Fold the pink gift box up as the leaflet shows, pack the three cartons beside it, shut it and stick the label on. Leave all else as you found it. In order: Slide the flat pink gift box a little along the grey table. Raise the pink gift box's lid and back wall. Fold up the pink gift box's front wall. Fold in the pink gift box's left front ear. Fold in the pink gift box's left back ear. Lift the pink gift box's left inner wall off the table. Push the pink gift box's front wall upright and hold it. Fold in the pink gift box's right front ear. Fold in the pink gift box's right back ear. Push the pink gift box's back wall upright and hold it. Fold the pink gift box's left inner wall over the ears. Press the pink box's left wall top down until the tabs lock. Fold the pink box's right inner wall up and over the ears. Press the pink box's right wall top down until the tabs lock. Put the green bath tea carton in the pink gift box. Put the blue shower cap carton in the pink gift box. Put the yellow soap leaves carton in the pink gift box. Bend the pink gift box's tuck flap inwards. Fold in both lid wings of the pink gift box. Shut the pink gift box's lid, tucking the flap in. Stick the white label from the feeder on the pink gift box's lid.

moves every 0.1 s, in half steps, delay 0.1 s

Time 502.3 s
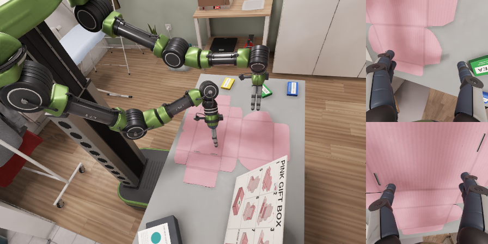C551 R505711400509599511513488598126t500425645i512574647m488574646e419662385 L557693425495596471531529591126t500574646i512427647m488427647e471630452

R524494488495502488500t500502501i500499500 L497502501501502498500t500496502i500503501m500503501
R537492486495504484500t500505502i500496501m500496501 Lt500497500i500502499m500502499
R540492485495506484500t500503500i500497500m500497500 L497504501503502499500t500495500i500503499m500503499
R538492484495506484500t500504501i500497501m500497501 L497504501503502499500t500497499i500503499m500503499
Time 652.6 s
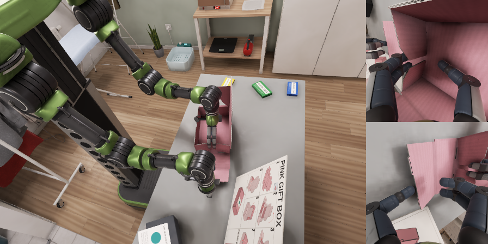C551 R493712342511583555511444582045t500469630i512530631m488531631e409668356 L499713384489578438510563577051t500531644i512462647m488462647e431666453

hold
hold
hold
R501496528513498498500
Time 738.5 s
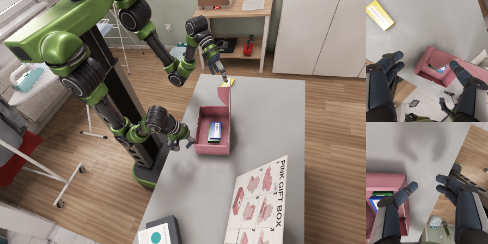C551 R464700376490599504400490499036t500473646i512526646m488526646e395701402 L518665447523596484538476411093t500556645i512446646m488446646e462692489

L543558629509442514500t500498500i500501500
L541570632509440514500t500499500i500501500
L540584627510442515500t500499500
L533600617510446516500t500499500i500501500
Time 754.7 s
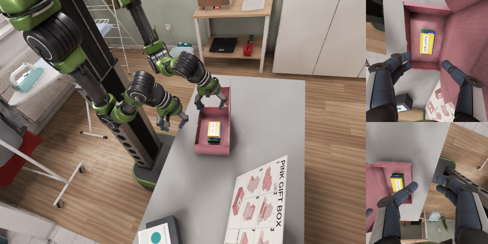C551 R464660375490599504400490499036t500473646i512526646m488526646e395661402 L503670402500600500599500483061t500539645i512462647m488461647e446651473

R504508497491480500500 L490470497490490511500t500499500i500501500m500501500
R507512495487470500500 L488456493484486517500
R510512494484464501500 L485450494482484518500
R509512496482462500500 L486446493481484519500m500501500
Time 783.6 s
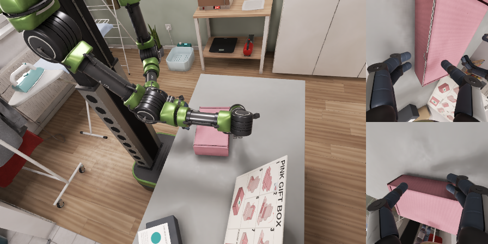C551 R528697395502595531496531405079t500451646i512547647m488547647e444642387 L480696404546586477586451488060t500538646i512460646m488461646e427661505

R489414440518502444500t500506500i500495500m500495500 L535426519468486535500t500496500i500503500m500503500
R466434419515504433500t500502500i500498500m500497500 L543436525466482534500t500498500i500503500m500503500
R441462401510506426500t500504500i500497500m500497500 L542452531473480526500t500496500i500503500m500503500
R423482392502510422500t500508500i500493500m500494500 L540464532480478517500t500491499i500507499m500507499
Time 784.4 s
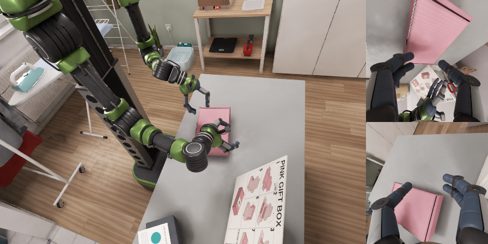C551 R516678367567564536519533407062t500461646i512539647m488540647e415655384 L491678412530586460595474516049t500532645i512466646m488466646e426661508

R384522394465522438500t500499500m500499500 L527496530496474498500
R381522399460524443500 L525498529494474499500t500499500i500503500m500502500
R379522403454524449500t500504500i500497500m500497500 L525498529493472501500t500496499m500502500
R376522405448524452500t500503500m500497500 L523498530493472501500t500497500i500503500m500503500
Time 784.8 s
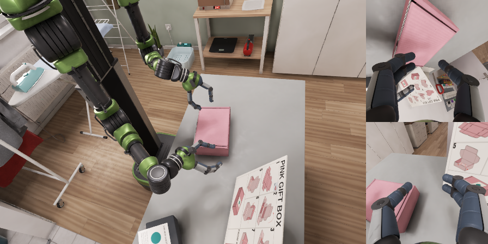C551 R497681347591538517515508401061t500461646i512539647m488539647e399659391 L496678417537585463591474531046t500532646i512469646m488469646e427661508

R375520407444522460500t500505500i500496500m500496500 L523500530490472502500t500496500
R374520409442522465500t500511498i500492499m500491499 L524500528489472503500t500492498i500506499m500506499
R370520412439520470500t500503500i500498500m500498500 L524500528487472502500t500498500i500501500m500501500
R369518413436520475500t500507499i500494499m500494499 L524500528486474504500t500494498i500505499m500505499
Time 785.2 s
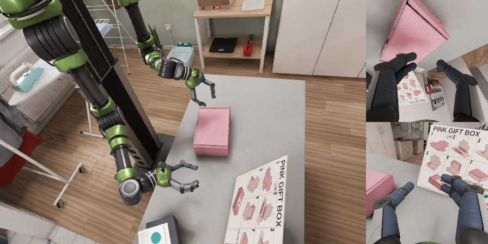C551 R476684330599515496499476403051t500466645i512535646m488534647e393660397 L500678421542584465585477547038t500527645i512472646m488472646e427661507

R366516416436516480500t500497500i500500501m500501500 L522500527486474504500t500501500i500500501m500500501
R367514419437514487500t500499500m500500501 L522500527486476504500t500496500i500503500m500503500
R369514422438510493500i500500501m500500501 L522500527486476504500t500501501i500500501m500500501
R375514428443508497500m500500501 L521500525486478504500t500496500i500504499m500504499
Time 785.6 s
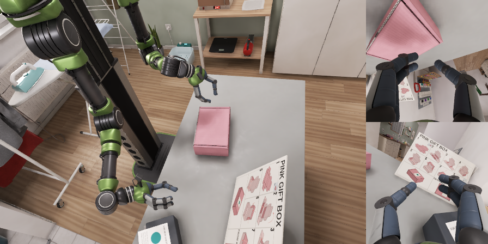C551 R454687315599497484485443419046t500469645i512532647m488531646e391660394 L505678426545582465577484561032t500524644i512475646m488475646e427661507

R387510436449504503500t500503500i500497499m500497499 L519500524489480503500t500500501i500501500m500501500
R400508445456502506500t500502501i500497500 L517500520490484502500t500496499i500505499m500505499
R411506451461498509500t500504500i500496499m500495499 L513500518492486503500t500500501i500501500m500501500
R416506454465496511500t500501500i500498500m500498500 L513502518492488503500t500501500i500499500m500499500
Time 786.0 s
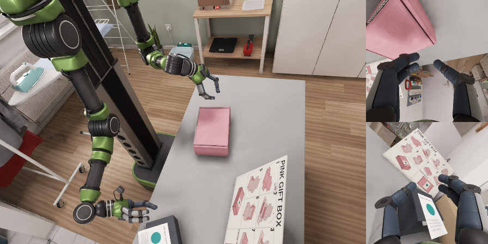C551 R434689304598490483482421441043t500470645i512530646m488530646e388659386 L508678429548580464570490571028t500522645i512477646m488477646e427661507

R420508451466494514500t500504499i500497499m500497500 L513500518494488503500t500498500i500501500m500501500
R422510450465494515500t500500501i500501500m500501500 L513500518495490502500t500501501i500499501m500499501
R421512447462490521500t500503500i500498500m500498500 L515500519495490502500t500497499i500502500m500502500
R422514443460486524500t500501500i500498500m500498500 L515500519496490500500t500499501
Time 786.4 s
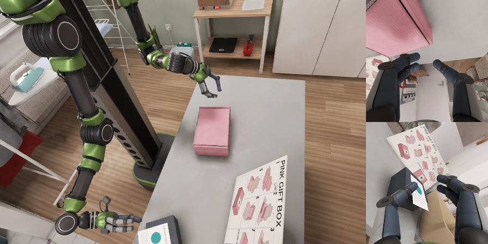C551 R421691295599494487489410459037t500473645i512527646m488527646e383656376 L511678432549580464565494576026t500521645i512478646m488478646e427661507

R423518435454480532500t500505499i500497500m500496500 L517500523494492499500t500497499
R435526430450472535500t500501500m500498500 L518500525493494496500t500492498i500506499m500506499
R473534439452464536500t500503500m500498500 L520500526492500494500t500499500i500501500m500501500
R514538456462460530500t500508498i500494499m500495499 L518500525494502495500t500494498i500505499m500505499
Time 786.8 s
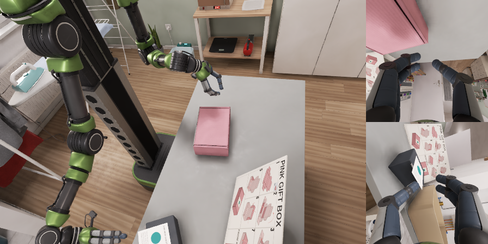C551 R408694284600508498507402483032t500476645i512525646m488525646e378650363 L514678435551578464561497579021t500518645i512480646m488480646e426661508

R530528477475468521500t500501500i500499500m500499500 L513500518496504495500t500504502i500500501m500500501
R523514491t500498501 Lt500498500i500502500m500502500
Rm500502501 Lt500504502i500499501m500499501
Ri500501501
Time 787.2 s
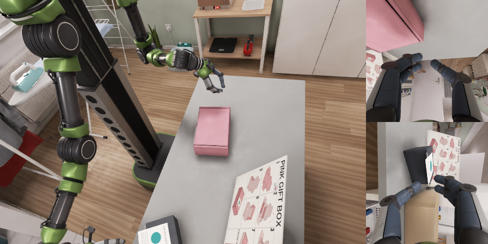C551 R410700278596522514522402504028t500478645i512523646m488523646e378644352 L516679438552576461562498578017t500517645i512482646m488482646e424661511

hold
Rt500499500
R515500506500498500500t500501500i500499500m500499500 Lt500501500
R541506512501494498500
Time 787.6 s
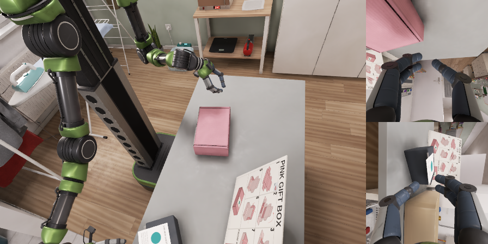C551 R410700279596523515522403504031t500476646i512524647m488524647e378644352 L516678438552576461562497578019t500519646i512482647m488482647e424661511

R560510518501492498500t500503499i500498499
R563508517502492496500t500508497i500494498m500494498
R553504514501494498500t500505500i500495500m500495500
R545502513501494498500
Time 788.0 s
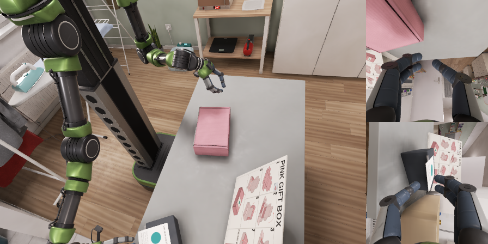C551 R417702280596522518522402504029t500477645i512523646m488523647e382645352 L516679438552576461562497578020t500519646i512482647m488482647e424661511

R533500510i500497501m500497501
Rt500505498i500496499m500495499
R507498504t500501500i500499500m500499500
Rt500499500
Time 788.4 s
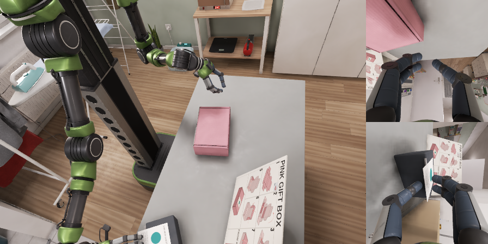C551 R425702282595521521521402504018t500482645i512517646m488517647e384645353 L516679438552576461562497578020t500519646i512482647m488482647e424661511

hold
hold
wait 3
R500496504
hold
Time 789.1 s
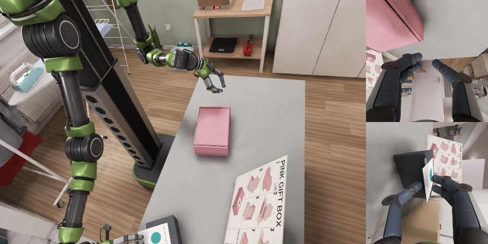C551 R425702282596521521520402504019t500481645i512517646m488517646e384645353 L516679438552576461562497578020t500519646i512482647m488482647e424661511

hold
hold
hold
Rt500504500i500496500m500495500
hold
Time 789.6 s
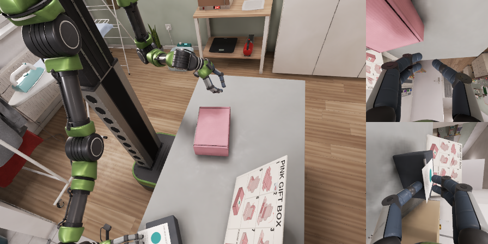C551 R425702282595521521520402504019t500482645i512517646m488517646e385645353 L516679438552576461562497578020t500519646i512482647m488482647e424661511

Rt500504500i500496500
Rt500504500i500495500m500495500
Rt500504500m500495500
Rt500504500i500495500m500495500
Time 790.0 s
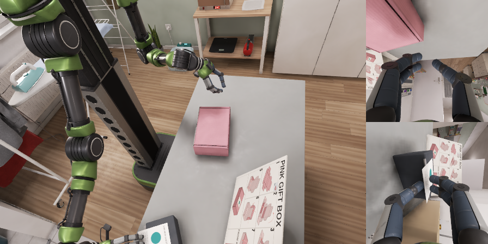C551 R425702282596521521520402504008t500486645i512512646m488511647e385645353 L516679438552576461562497578020t500519646i512482647m488482647e424661511

Rt500504500i500495500m500495500
Rt500504500i500495500m500495500
Rt500504500i500495500
Rt500505500m500499500
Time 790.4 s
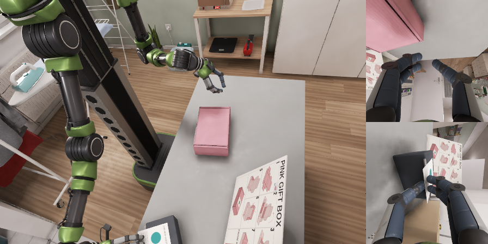C551 R425702282596521521520402504000t500490645i512507647m488507647e385645353 L516679438552576461562497578020t500519646i512482647m488482647e424661511

Rt500503498i500497498m500496498
Rt500507496i500494497m500493496
Rt500509494i500492495m500490495
Ri500493496m500491496
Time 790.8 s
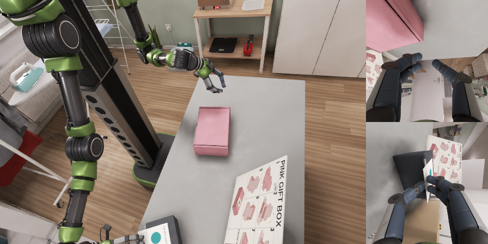C551 R426702282596521521520402504000t500491645i512506646m488506647e385645353 L516679438552576461562497578020t500519646i512482647m488482647e424661511

Rt500510496i500493497
Rt500509496
hold
hold
R499484502
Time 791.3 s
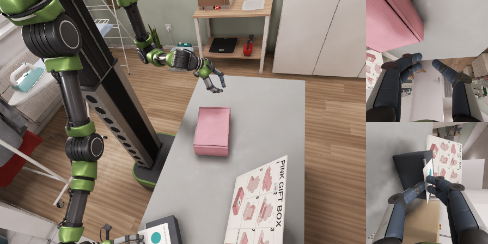C551 R426702282596521521520402504000t500492644i512506646m488506646e385645353 L516679438552576461562497578020t500519646i512482647m488482647e424661511

R499466502500502500500
R499446502i500493497
R499430502
R496418500498500499500
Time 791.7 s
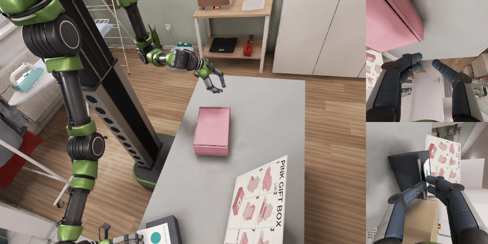C551 R426698282596521520521402504000t500493644i512506646m488505646e385647355 L516679438552576461562497578020t500519646i512482647m488482647e424661511

R493408501496498498500
R487394502490500497500 L501500503494498503500
R487384507485502499500 L504502502484494510500
R501396516480504503500 L510506498466486521500
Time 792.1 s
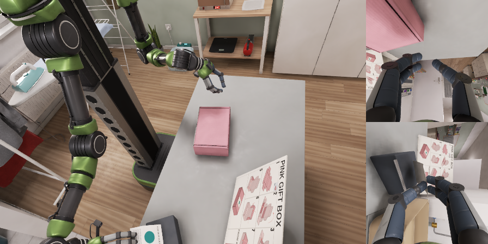C551 R425683282596521520520402506000t500493644i512506646m488505646e385648358 L516679438552576461562498578020t500519646i512482647m488482647e424661511

R519416528478504507500 L514508498453478529500
R535442536479504509500 L518510496445472536500
R547462540483504511500 L518510496441470539500
R550478542489504512500 L517510493442468542500
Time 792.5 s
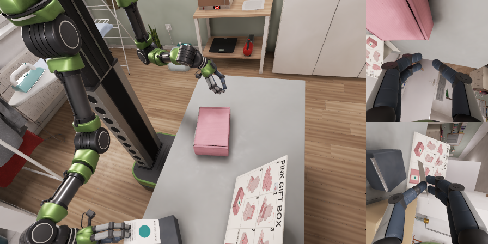C551 R427668285595527514524405518000t500493644i512506646m488505646e386652365 L518680437546572448552526582020t500519646i512482647m488482647e425661509

R553488546491504513500 L517510493443468544500
R552494548495504513500 L515508492445468545500
R553498550495504513500 L515508492446468546500
R554500551497504514500 L515508492449468550500
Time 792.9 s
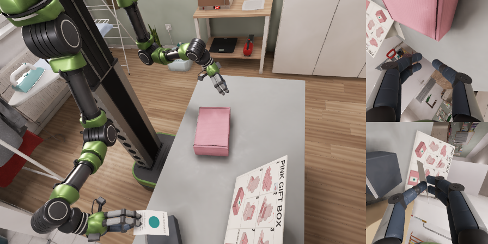C551 R435666291593534510532408522000t500493644i512506646m488505646e390655373 L521681435541564435529559576020t500519646i512482647m488482647e428661507

R557502555497506514500 L516506490451468551500
R558502558497506514500 L515506488453468555500
R559504560500508513500 L516504486457468556500
R560506563500508513500 L516504483462468559500
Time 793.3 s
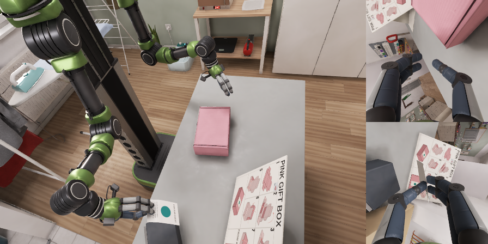C551 R445667301590544506541412523000t500493644i512506646m488505646e393658381 L524683433537553423490584553020t500519646i512482647m488482647e432660505

R560508567499508515500 L516504482467468562500
R563508574499508515500 L515504476473468565500
R565508579499510515500 L516502470478468568500
R569510588499512515500 L513504462484466569500
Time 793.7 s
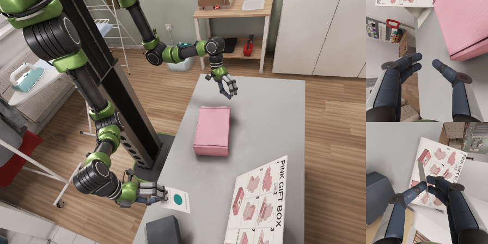C551 R456668312586552502550416521000t500493644i512506646m488505646e394660390 L527684429534549420451582530020t500519646i512482647m488482647e439660503

R571510594497512514500 L511504458492464568500
R570510602498512512500 L507506452500462565500
R570510607496512512500 L504506450505458564500
R567512614495514509500 L499506445513456561500
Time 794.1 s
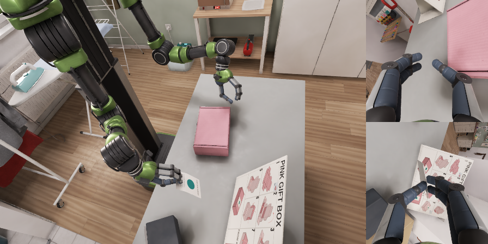C551 R468670327581559495559421518000t500493644i512506646m488505646e393661400 L530685422530557423419557510020t500519646i512482647m488482647e449657498

R565512618494512503500 L495506445519454559500
R558510618494512499500 L490504445524452553500
R551508617493510492500 L487504448526452550500
R543510615494510486500 L484504449529450544500
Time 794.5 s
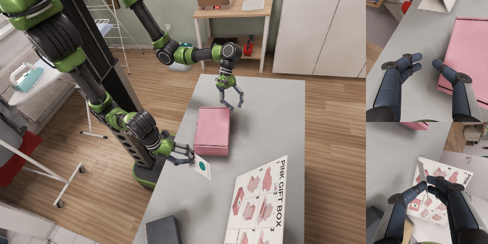C551 R479673346577562486563424516000t500493644i512506646m488505646e387661407 L529687413526573437404525490020t500519646i512482647m488482647e457654491

R535510613496508478500t500507497i500492496 L482504452530448543500
R529512612500506470500 L479504453530446538500
R523510611502504465500 L479502455529444535500
R518512611507502461500 L477502454528440533500
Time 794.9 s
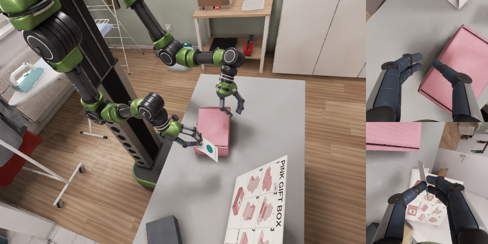C551 R487674365582553480556419515000t500493644i512506646m488505646e375659410 L527688404521588458407505464020t500519646i512482647m488482647e461650484

R517514610511500458500 L475502457528436533500
R512520606517500459500 L472504458526434532500
R511526600520500461500 L472504463525432529500
R508538588522500466500 L472506467524432528500
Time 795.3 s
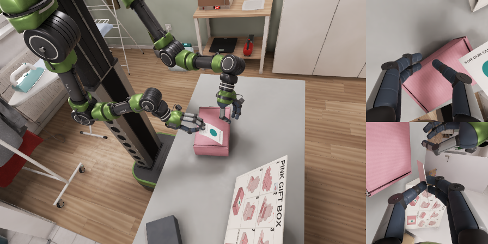C551 R490676384592534480536407510000t500493644i512506646m488505646e361656408 L523689397514597480426497433020t500519646i512482647m488482647e463647476

R507546573521500473500 L475504475521434525500
R504538548516500483500 L481504485514452516500
L489500494507474508500
hold
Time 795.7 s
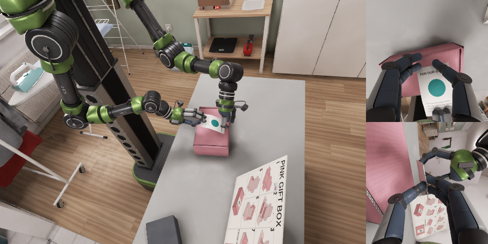C551 R492683397596520483520402498000t500493644i512505646m488505646e355654402 L518690392503600496456498410020t500519646i512482647m488482647e464645471

L498498504
hold
hold
hold
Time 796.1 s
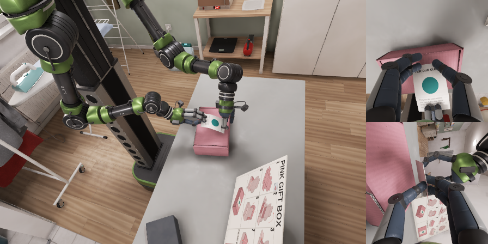C551 R492684398597520483519402497000t500493644i512505646m488505646e355654402 L518690392502600498460499408020t500519646i512482647m488482647e463645471

R499514502501500503500
R499530502503502508500
R496538503503502515500
R493536505503502520500
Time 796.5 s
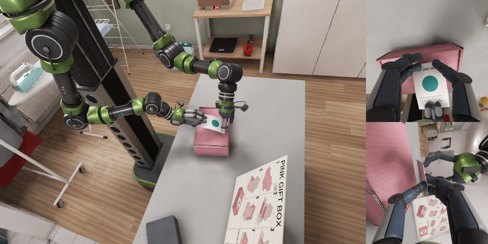C551 R492686397596521483521402496000t500493644i512505646m488505646e356654402 L518690392502600497460499408020t500519646i512482647m488482647e463645471

R486532504505500525500
R486528506504500527500 L492498503
R489518503503500524500 L464500508504500509500
R494508503502500517500 L439504513508502515500
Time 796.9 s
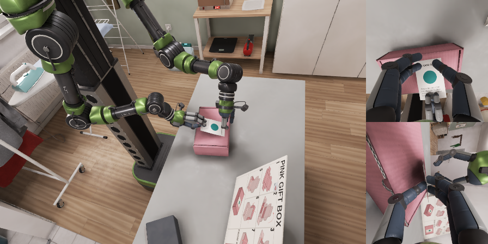C551 R490692398592534483534406494000t500493644i512505646m488505646e358655403 L518690392502600497460498408020t500519646i512482647m488482647e463645471

L441522514508496511500
L463542510504488500500
L484548505501480494500
L495540502499476493500
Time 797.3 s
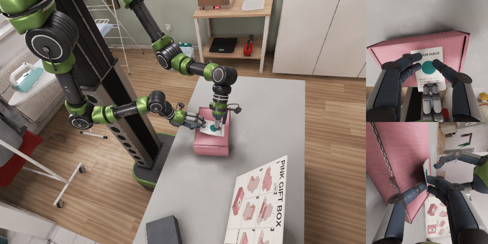C551 R489693398590541484541409493000t500493644i512505646m488505646e360656403 L509693394497600501462500408020t500519646i512482647m488482647e459647473

L497528501498478495500
L499522502497480496500
hold
hold
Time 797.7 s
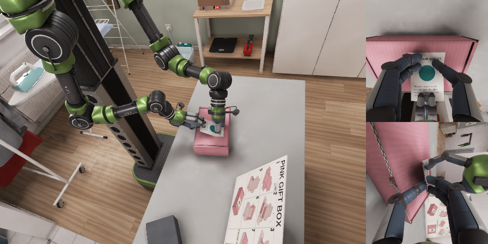C551 R490693398590541484541409493000t500492644i512505646m488505646e360656403 L509699394500600500474500403019t500518645i512482646m488482647e456649475

hold
hold
R500498500t500504498i500496498m500496498 Li500500501m500501500
R502500501t500499500i500499500m500499500
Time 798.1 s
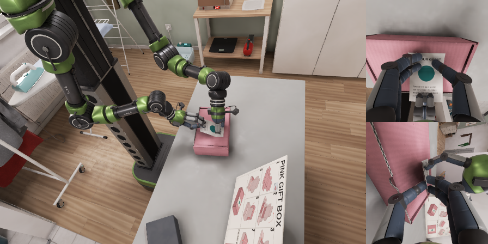C551 R490694398590541484541409493000t500492644i512505646m488505646e361656403 L509699394501600499477500403019t500518645i512482646m488482647e456650475

R502498501t500498500i500502500m500502500
R504496500t500499500i500501500m500501500 Lt500502501
R504492500t500498500i500502500m500502500
R504490500t500497500i500503500m500503500
